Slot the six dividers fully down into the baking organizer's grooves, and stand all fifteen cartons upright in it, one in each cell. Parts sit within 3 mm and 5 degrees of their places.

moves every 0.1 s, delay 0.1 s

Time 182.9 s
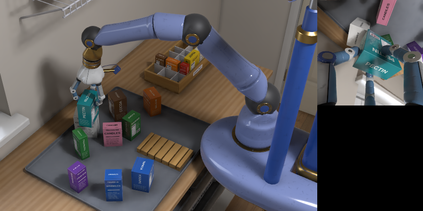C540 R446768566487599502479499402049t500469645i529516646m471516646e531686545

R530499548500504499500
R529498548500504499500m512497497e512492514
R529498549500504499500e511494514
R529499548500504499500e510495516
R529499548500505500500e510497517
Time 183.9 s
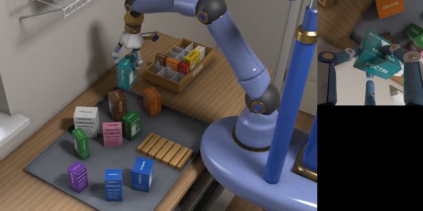C540 R478767619489599503464499407049t500469645i529517646m471517646e544680565

R529499548500504500500
R528499548500505500500
R529499547500505500500m512496496
R529499547500504499500t500503499
R528498548501504500500e502514525
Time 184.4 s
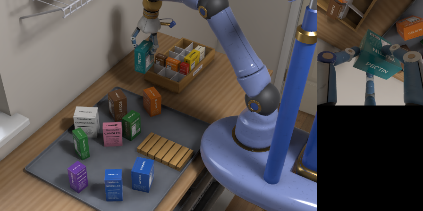C540 R495767645489599503456498410049t500469645i529517646m471517646e548684578

R528499548501504500500e502517526
R529500548501504500500
R529501548500504500500
R529502548500504500500
R526506545501504500500
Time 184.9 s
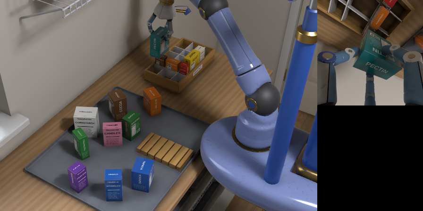C540 R511768672490599503450498414049t500469645i529517646m471516646e550694594

R523509540501504500500
R516512528
R510513516
R504507507501501500500
hold
